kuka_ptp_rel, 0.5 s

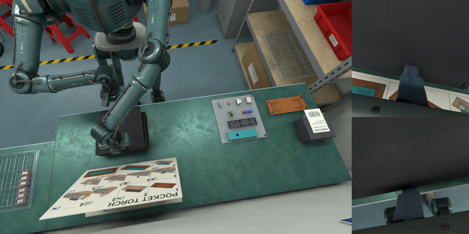R joints 61 23 -90 115 46 -91 91, 361 -28 56, 25 0 -97, 1 -100 0, 0. L joints 86 -5 -113 44 104 -71 -132, 565 -18 83, 2 -1 -100, -1 100 -1, 0. Torso joints 432. Base. Camera 738 203 819, -35 4 -94, 14 99 -1

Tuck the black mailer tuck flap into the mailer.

R: PTP_REL {A1 1.97, A2 -0.42, A3 3.54, A4 -2.14, A5 6.40, A6 -1.42, A7 -3.14}
L: PTP_REL {A1 0.30, A2 0.18, A3 0.15, A4 0.36, A5 0.02, A6 -0.22, A7 0.14}
L: GRIP(0.1)
